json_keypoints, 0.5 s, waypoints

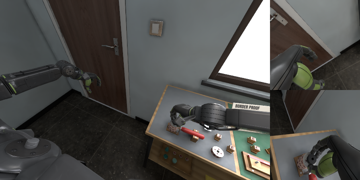R 455 -19 79, 0 0 -100, 76 65 0, 23, tips 15 25 124, 24 65 125, 6 61 125, -10 40 66, -21 39 60. L 450 509 105, 0 -1 -100, -100 1 0, 60, tips 15 -9 125, 24 -84 125, 6 -84 126, -10 -40 66, -22 -39 59. Base. Camera 97 39 563, 66 33 -67, 44 -90 0
{"right": {"points": [454.4, -18.8, 199.3, 438.3, -33.0, 79.3, 471.4, -5.1, 79.3], "thumb": [15.0, 24.5, 124.2], "index": [23.6, 65.1, 125.5], "middle": [6.0, 60.5, 125.0], "ring": [-10.0, 40.4, 66.0], "little": [-21.4, 39.1, 59.7]}, "left": {"points": [449.6, 509.5, 224.6, 409.7, 508.9, 104.6, 489.9, 508.2, 104.7], "thumb": [14.8, -8.9, 124.5], "index": [23.8, -84.0, 125.4], "middle": [6.2, -84.3, 125.7], "ring": [-9.8, -40.2, 65.9], "little": [-21.5, -39.3, 59.3]}, "base": [0.0, 0.0, 0.000]}

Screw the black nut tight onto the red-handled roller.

{"right": {"points": [453.9, -18.5, 199.7, 443.3, -14.3, 79.5, 467.0, -22.7, 79.8], "thumb": [16.3, 36.1, 122.2], "index": [23.1, 59.0, 123.4], "middle": [6.1, 56.7, 122.8], "ring": [-10.0, 40.4, 60.8], "little": [-20.4, 40.2, 55.0]}, "left": {"points": [449.5, 509.8, 224.5, 409.5, 509.3, 104.4, 489.8, 508.6, 104.6], "thumb": [14.8, -8.5, 124.5], "index": [23.8, -85.0, 125.4], "middle": [6.2, -84.8, 125.7], "ring": [-9.9, -40.0, 65.8], "little": [-21.0, -39.4, 59.4]}, "base": [0.0, 0.1, 0.000]}
